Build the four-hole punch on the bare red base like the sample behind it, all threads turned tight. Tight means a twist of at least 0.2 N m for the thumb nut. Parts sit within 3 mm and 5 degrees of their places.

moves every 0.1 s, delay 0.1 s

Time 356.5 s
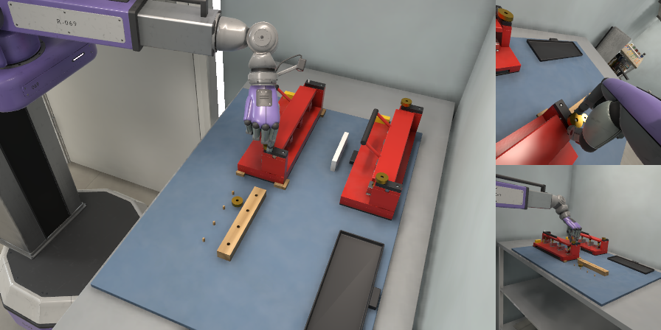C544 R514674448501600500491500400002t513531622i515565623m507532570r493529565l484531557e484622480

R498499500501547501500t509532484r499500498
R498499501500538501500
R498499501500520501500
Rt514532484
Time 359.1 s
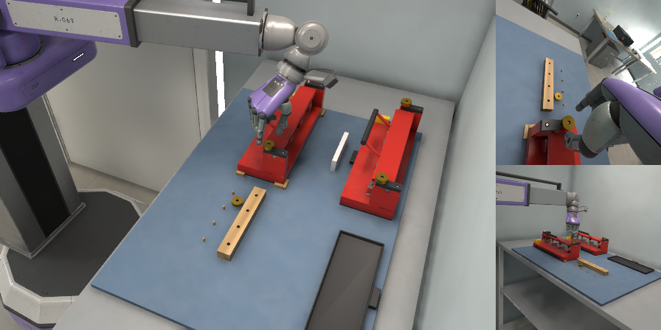C544 R514668448500600500417500444019t514520622i515576623m507533579r491530574l482531564e509617471

Rm500501502l500501503
Rt500493502i500509499m499503505r500500502
Rt499475502i501531493m498520521r498508516l500501505
Rt500457495i503545484m497558530r494539536l494520527
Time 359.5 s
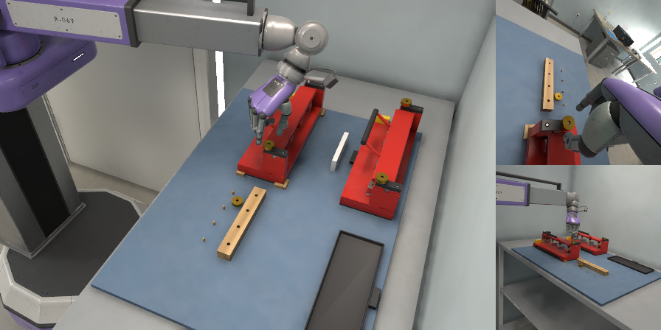C544 R514668448500600500417500444027t514516623i515580623m506537588r491531579l482532570e509617471

Rt500455486i503542479m498578517r495575532l488558531
Rt499468484i505527482m500569499r496590504l487583505
Rt498484487r500564487l490568485
Rt501494493m500519491r502530485l497534480
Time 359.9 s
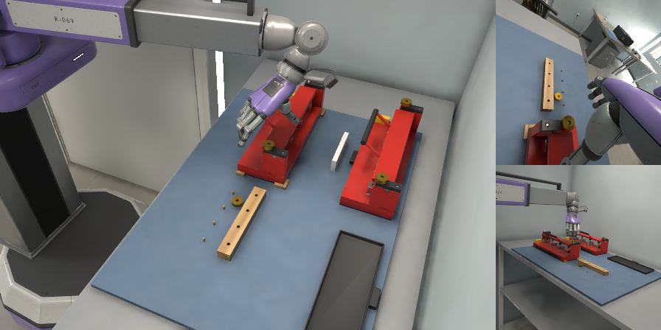C544 R514668448500600500417500444093t513467611i520628601m504619610r485615610l469601597e509617471

Rt502497496m500509495r502509493l501511489
Rl501506492
R499499499t501501500i500497503m500499502r500498502l502500500
R502499496500495500500t500505503i500493506m500494506r500494506l502495506
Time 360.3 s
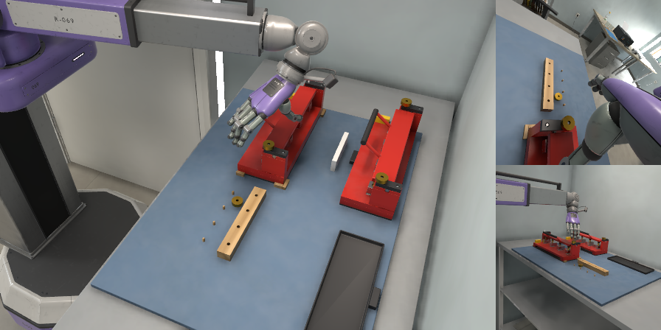C544 R514668448500600500417500444093t515463605i521631599m504631604r487632599l468623579e509617471

R507499492500488500500t500509506i500491508m500491508r500491508l503492510
R513498487500479500500t500509508i500489508m500490508r500490509l502491510
R519498482500472499500t500512508i500489508m500489508r500489508l502490509
R521498480500468499500t500510506i500489508m500489508r500489508l501494505
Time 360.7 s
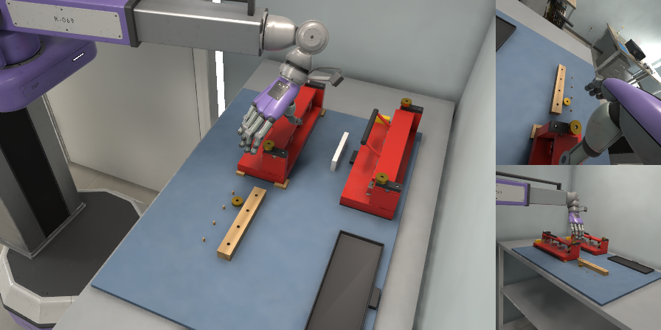C544 R518668444500600501431500428093t515472612i521619609m504621613r487622609l471613590e510617471

R520498480499468499500t500511505i500490507r500494504l500496503
R515498485499475499500i500496503m500495503r500495503l500497503
R509498490499484499500t500505502i500497502m500496502r500496503
R504498495500492499500t500500501i500496502
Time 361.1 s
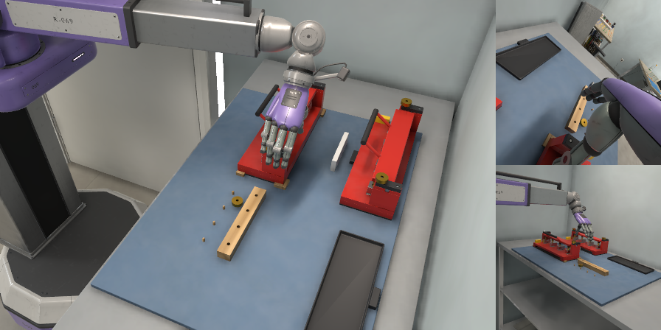C544 R526668438500600500464500407093t515485619i521609616m504611620r488613615l472607595e508617470

Rt501509502i500490503m500493502
R499499499t500498498i501500500m500499500r500499500
Rt500500499i500502499m500501500
Rt500496499i500505498
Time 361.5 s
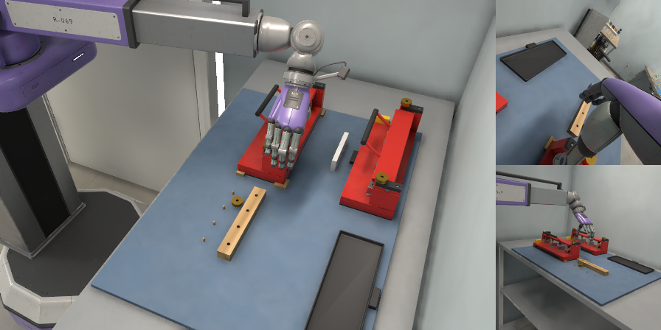C544 R527667437500600500468500405093t515488620i521604618m504607621r488610617l472606596e507617469

B501497500
B503487500
B507473500
B511460500
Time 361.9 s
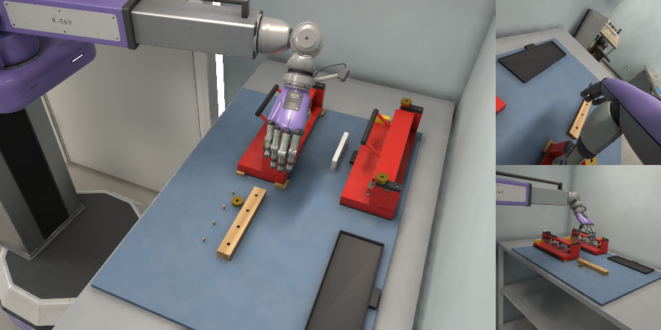C544 R526667434500600500468500405093t515486620i521608617m504609621r488610617l472606596e506617467

B514449499
B515443499
B516441499
B516442500
